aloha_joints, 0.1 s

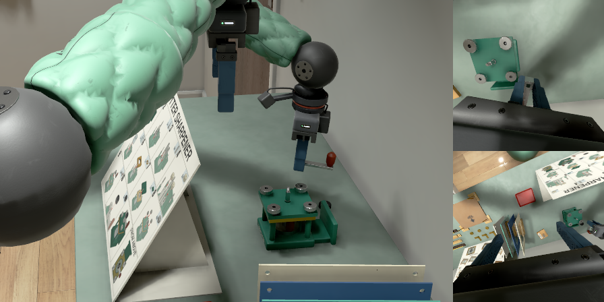R joints 100 37 -84 107 -79 99 -109, 722 -85 443, 0 0 -100, 0 100 0, 110. L joints 93 37 -111 79 98 -74 27, 908 273 125, -7 2 -100, 21 98 0, 17. Torso joints 741. Camera 646 -1041 845, 8 88 -46, 100 -7 2
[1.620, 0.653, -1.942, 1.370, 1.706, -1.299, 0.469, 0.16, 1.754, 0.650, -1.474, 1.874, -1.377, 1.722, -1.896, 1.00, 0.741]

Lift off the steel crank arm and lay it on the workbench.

[1.596, 0.660, -1.951, 1.276, 1.768, -1.279, 0.861, 0.10, 1.753, 0.650, -1.474, 1.874, -1.378, 1.721, -1.896, 1.00, 0.741]
